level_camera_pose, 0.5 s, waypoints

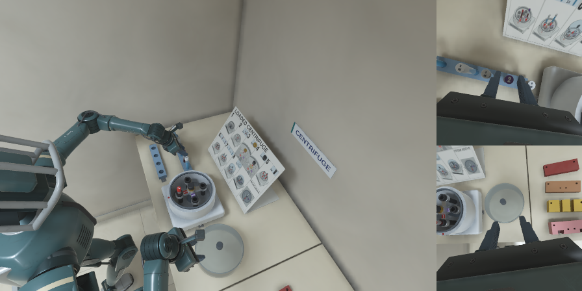R -40 800 275, 43 87 26, 52 0 -86, 43. L -140 944 803, 48 85 22, 42 0 -91, 36. Base. Camera 1050, 2 75 67, 100 -3 0
R490700319543587526552500414043 L465736451548585522542500409036 B500500500

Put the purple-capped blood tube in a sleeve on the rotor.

L465736451548585522542500409000
